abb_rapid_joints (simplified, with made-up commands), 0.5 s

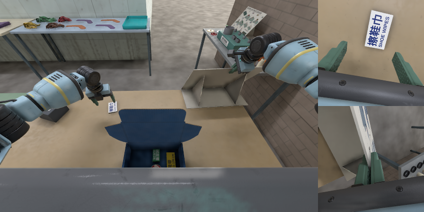R joints 91 42 -77 58 74 -65 -78, 683 -400 1061, 50 2 -87, 86 6 50, 3. L joints 76 38 -74 70 66 -78 45, 585 312 916, 17 3 -98, 23 -97 2, 85. Torso joints 512. Base. Head 0 49. Camera 98 0 1434, 66 0 -75, 0 -100 0
T_ROB_R: MoveAbsJ [91.1,42.0,-76.5,57.7,73.9,-64.8,-78.0], v10, fine, tool0;
T_ROB_R: g_MoveTo 2.8;
T_ROB_L: MoveAbsJ [75.9,38.2,-73.6,70.2,66.3,-77.8,44.6], v10, fine, tool0;
T_ROB_L: g_MoveTo 85.3;
Set_torso [512.1];
Set_base [0.0,0.0,0.0];
Set_head [-0.1,48.8];

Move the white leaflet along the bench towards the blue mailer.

T_ROB_R: MoveAbsJ [93.0,43.1,-76.1,62.6,72.8,-67.9,-74.2], v80, fine, tool0;
T_ROB_R: g_MoveTo 0.0;
T_ROB_L: MoveAbsJ [75.9,38.3,-73.6,70.2,66.3,-77.7,44.6], v10, fine, tool0;
Set_base [-0.3,0.0,0.0];
Set_head [-0.1,48.7];
